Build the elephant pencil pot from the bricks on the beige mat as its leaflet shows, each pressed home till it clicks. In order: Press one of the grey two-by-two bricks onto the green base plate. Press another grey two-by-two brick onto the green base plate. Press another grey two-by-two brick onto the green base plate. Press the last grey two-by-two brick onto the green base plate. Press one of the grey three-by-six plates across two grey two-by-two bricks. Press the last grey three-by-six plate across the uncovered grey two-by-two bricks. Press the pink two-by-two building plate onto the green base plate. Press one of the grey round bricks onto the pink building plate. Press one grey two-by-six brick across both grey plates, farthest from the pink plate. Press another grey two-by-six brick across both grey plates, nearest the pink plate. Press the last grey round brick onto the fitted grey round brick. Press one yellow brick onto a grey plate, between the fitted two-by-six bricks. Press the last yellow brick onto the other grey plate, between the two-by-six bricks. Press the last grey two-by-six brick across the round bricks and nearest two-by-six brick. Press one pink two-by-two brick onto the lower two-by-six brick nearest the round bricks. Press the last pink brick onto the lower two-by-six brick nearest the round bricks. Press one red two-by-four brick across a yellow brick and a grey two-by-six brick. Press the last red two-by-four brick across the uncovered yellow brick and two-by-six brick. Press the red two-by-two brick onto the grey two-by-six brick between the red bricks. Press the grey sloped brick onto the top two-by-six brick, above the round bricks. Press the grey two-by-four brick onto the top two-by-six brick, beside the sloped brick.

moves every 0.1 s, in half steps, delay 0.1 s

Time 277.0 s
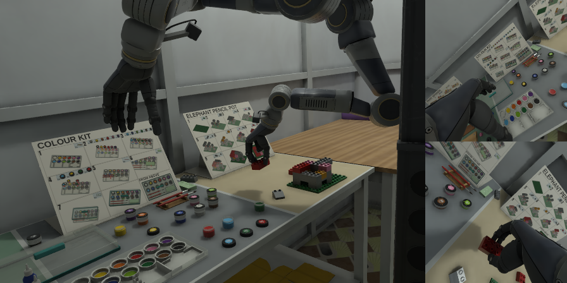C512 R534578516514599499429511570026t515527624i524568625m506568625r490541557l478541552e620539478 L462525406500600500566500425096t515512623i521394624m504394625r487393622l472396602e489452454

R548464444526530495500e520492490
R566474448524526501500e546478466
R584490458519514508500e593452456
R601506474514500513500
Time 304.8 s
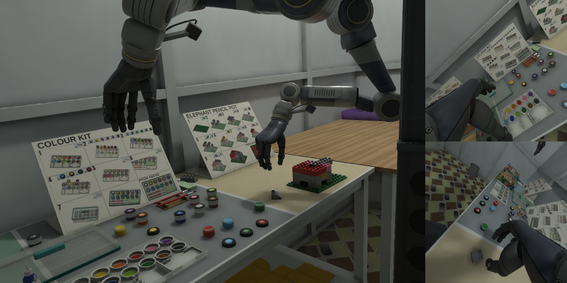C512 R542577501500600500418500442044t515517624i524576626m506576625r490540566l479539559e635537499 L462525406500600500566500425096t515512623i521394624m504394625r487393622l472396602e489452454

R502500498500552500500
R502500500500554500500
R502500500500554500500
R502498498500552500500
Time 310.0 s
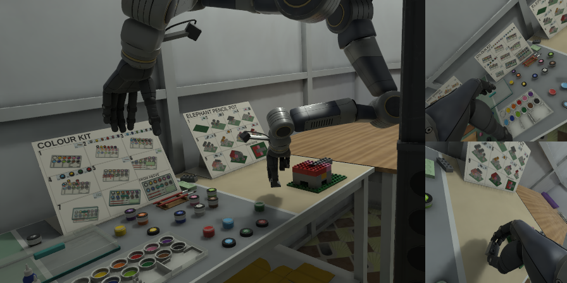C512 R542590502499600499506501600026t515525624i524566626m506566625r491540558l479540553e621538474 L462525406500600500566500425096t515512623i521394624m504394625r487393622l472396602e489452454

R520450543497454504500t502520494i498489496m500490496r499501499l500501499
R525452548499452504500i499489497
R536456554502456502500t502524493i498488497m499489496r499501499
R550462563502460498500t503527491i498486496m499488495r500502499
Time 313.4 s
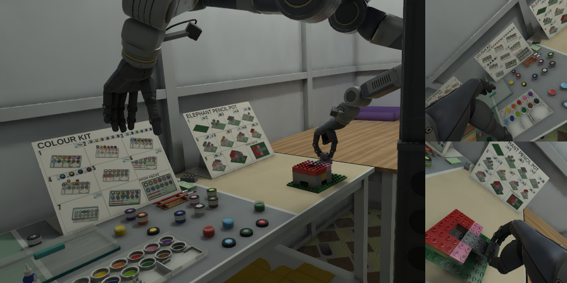C512 R597584540499600498435500576026t515525624i524566626m506566625r490543556l478542551e658505463 L462525406500600500566500425096t515512623i521394624m504394625r487393622l472396602e489452454

R502512498
R502520498t502526492m500489496
R502522498498500500500
R502522498t503527491i498487496
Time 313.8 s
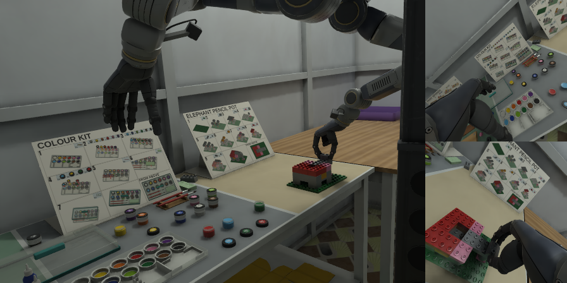C512 R597585540498600499435500576026t515525624i524565625m507565625r490543556l478542551e658506463 L462525406500600500566500425096t515512623i521394624m504394625r487393622l472396602e489452454

R502522498t503528491i498486496m499487496
R502522498t503529490m499487495
Rt503530490i498485495
Rm499487495
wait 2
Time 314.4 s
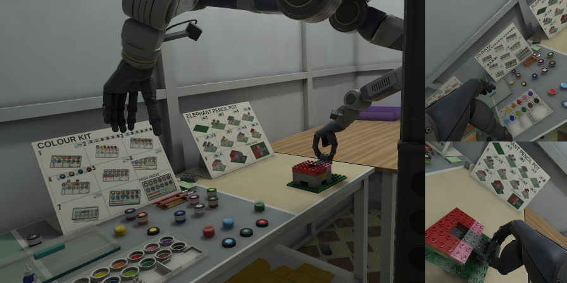C512 R597586540498600499435500576025t514524624i523564625m506564624r490543556l478542551e658507464 L462525406500600500566500425096t515512623i521394624m504394625r487393622l472396602e489452454

R504512499
R504506499
R504502499
R504502499t503524493i499489497m500490497
R504502499t501508498i500496499m500496499
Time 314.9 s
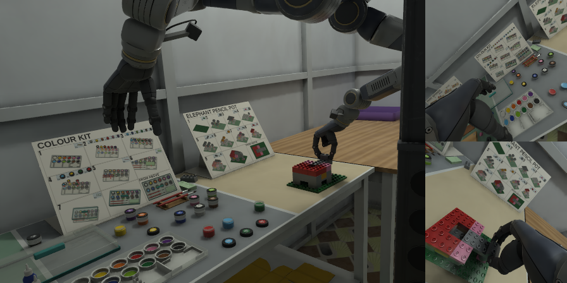C512 R597586540499600498435501576026t514524624i523564625m506565624r490543556l478542551e658506464 L462525406500600500566500425096t515512623i521394624m504394625r487393622l472396602e489452454

Rt500499500i500501500m500501500
Rt500498500i500502500m500502500
R502502498t500497500i499503500m500503500
Rt500496500i500504500m500504500
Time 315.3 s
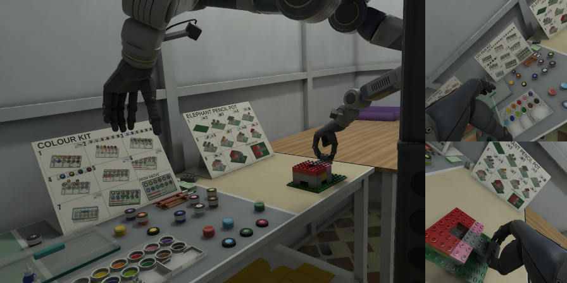C512 R597586540499600498435501576030t515522624i523567625m506567625r490543556l478542551e658506464 L462525406500600500566500425096t515512623i521394624m504394625r487393622l472396602e489452454

Ri500506500m500506500r500498504l500498504
Rt500499500r500499503l500499503
Rr500498507l501498506
Rm500501501
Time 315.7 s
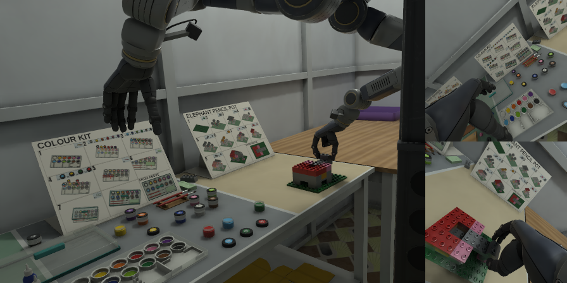C512 R597586540499600498435501576039t515519624i523573625m506573625r490542559l478540554e658506464 L462524406500600500566500425096t515512623i521394624m504394625r487393622l472396602e489452454

R502494498t500497500i500505500m500505501r500500504l500500503
R500472500t500488500i500513500m500513500r500500502l500500502
R490450500500498500500t500483500i500518500m500518500r500500502l500500502
R452452507502494500500
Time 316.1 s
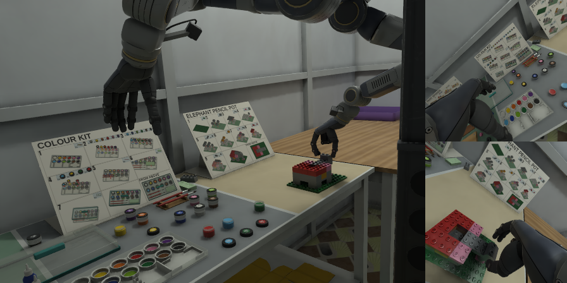C512 R596582540499600498435501576054t514512624i523582626m506582625r490541564l478539558e658505463 L462524406500600500566500425096t515512623i521394624m504394625r487393622l472396602e489452454

R411468515502490498500
R394484517503488496500r500500501
R394494519502488498500
R396498518502488498500
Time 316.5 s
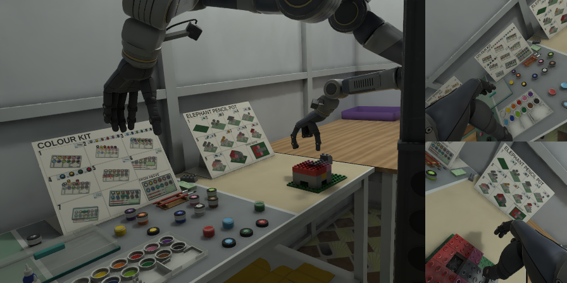C512 R574576543500600500429500570076t514501624i523592625m506592625r490541566l479539559e646523469 L462525406500600500566500425096t515512623i521394624m504394625r487393622l472396602e489452454

R397498516502488498500
R395498513502488498500
R394500511502488498500
R392500511502488500500
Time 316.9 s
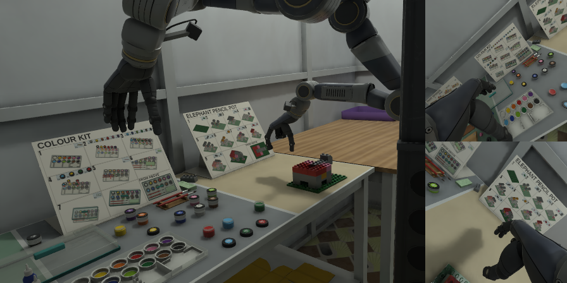C512 R554576547502600501424501564076t514501624i523592625m506592625r490541566l479539559e635534479 L462524406500600500566500425096t515512623i521394624m504394625r487393622l472396602e489452454

R390498510502488500500
R390498510502488498500
R392498511502488498500
R392498511502488500500
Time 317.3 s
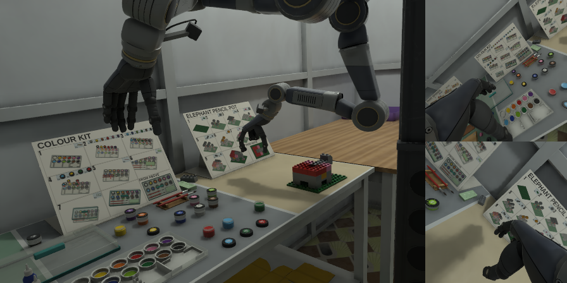C512 R529576549503600503418501557076t514501624i523592625m506592625r490541566l479539559e616543491 L462525406500600500566500425096t515512623i521394624m504394625r487393622l472396602e489452454

R392498511504488501500
R394498511504488501500
R396498511504490501500
R395498513504488501500
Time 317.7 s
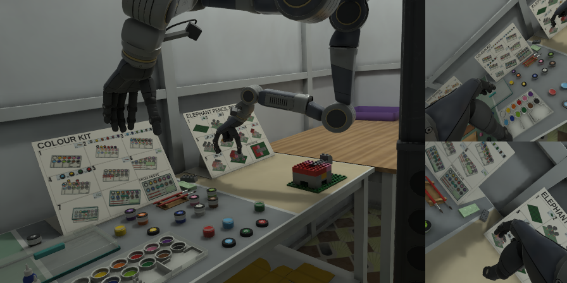C512 R505576552504600505413501550076t514501624i523592625m506592625r490541566l479539559e596544501 L462525406500600500566500425096t515512623i521394624m504394625r487393622l472396602e489452454

R397498516504488501500
R402500521502488500500
R406502522502488500500
R413514525504490501500
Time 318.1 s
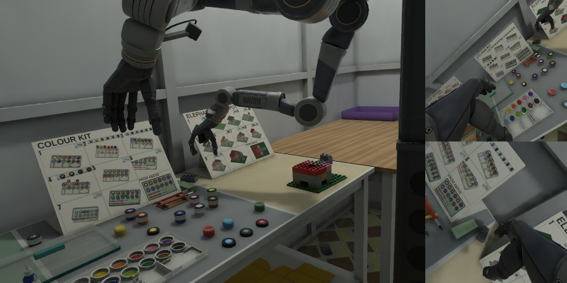C512 R482576556504600507409501541076t514501624i523592625m506592625r490541566l479539559e576539509 L462525406500600500566500425096t515512623i521394624m504394625r487393622l472396602e489452453

R425532528504490503500
R451556523502492502500
R477570514
R495566505
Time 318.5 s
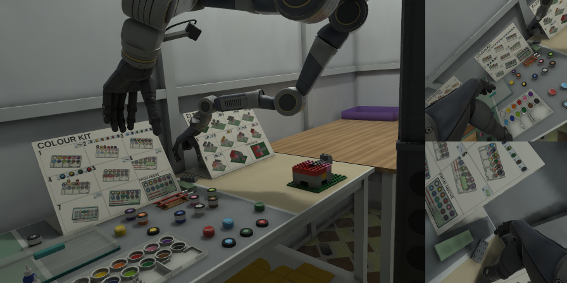C512 R467587561504600509406501535076t514501624i523592625m506592625r490541566l479539559e561529516 L462525406500600500566500425096t515512623i521394624m504394625r487393622l472396602e489452453

R502552502
R506530501
hold
R504500499
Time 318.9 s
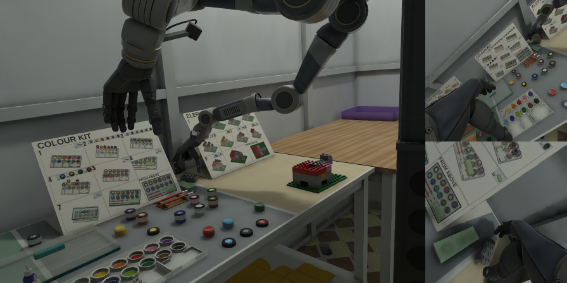C512 R467594561504600509406500535076t514501624i523592625m506592625r490541566l479539559e560528517 L462525406500600500566500425096t515512623i521394624m504394625r487393622l472396602e489452453

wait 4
R504498501
hold
hold
hold
R502516500
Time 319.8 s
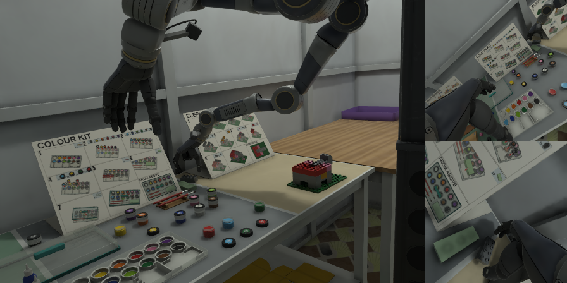C512 R467594561503600509406500535076t514501624i523592625m506592625r490541566l479539559e560529517 L462525406500600500566500425096t515512623i521394624m504394625r487393622l472396602e489452453

R502532500
R502534500
R500526500t501505500i500496500m500496500
R502514500t501513500i500488500m500488500
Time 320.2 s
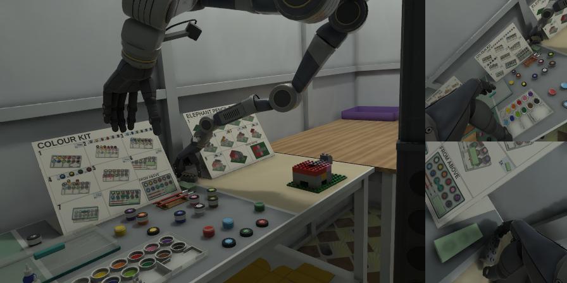C512 R467601561504600509406500535074t515502624i523591625m506592625r490541566l479539559e558526518 L462525406500600500566500425096t515512623i521394624m504394625r487393622l472396602e489452453

R502502500i500488500m500488500
Rt500506500i500498500m500498500
Rt501518499i500494500m500495499r500500498l500500498
Rt502532495i499487499m500488497r500500497
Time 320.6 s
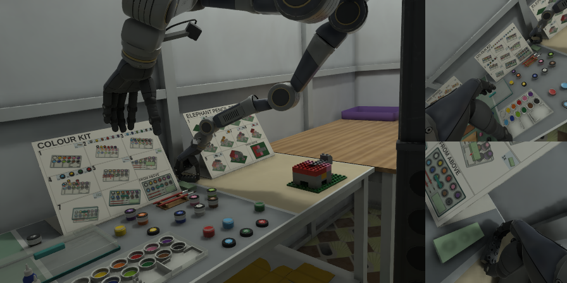C512 R467602562503600509406500535061t515509624i524585625m506585626r490541566l479539559e558526519 L462525406500600500566500425096t515512623i521394624m504394625r487393622l472396602e489452453

Rt503538491i499481498m499481496l501500497
Rr500500497
R504494499500498500500t502537490i498478497m499479495r500500497l501501498
R504470499t502535491i498479497m500480495l501500498
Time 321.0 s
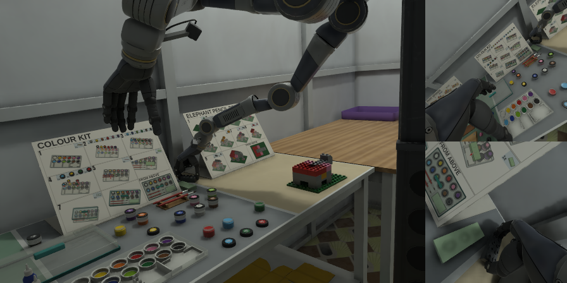C512 R467602562503600509406500535057t516512625i524585626m506585625r490541562l479539556e558526519 L462525406500600500566500425096t515512623i521394624m504394625r487393622l472396602e489452453

R509446496500496500500t501531493i499481498m500482496r500500497l500500498
R531440480500484500500t501528495i499484499m500485497l500500498
R556448466500472500500t501524496i499487499m500487498r500501497l500500498
R581470465500462500500t501521497i499488499m499489498l500501498
